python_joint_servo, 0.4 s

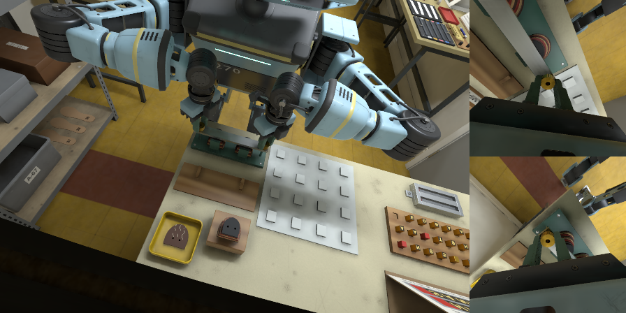R joints 133 28 -93 131 -81 85 39, 343 -73 79, -1 0 -100, -90 45 1, 26. L joints 126 40 -85 137 97 -94 -37, 343 139 81, 1 2 -100, -72 70 1, 25. Torso joints 325. Base. Camera 794 61 650, -55 0 -84, -23 96 15
right.servo_j([2.325, 0.481, -1.621, 2.279, -1.415, 1.490, 0.678])
right.gripper.move(0.026)
left.servo_j([2.197, 0.696, -1.486, 2.390, 1.688, -1.644, -0.643])
left.gripper.move(0.025)
torso.move(0.325)
base.move(0.000, 0.000, 0.000)

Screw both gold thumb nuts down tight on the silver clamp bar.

right.servo_j([2.382, 0.473, -1.683, 2.278, -1.403, 1.432, 1.641])
right.gripper.move(0.016)
left.servo_j([2.147, 0.695, -1.444, 2.386, 1.679, -1.670, -1.612])
left.gripper.move(0.016)
torso.move(0.327)
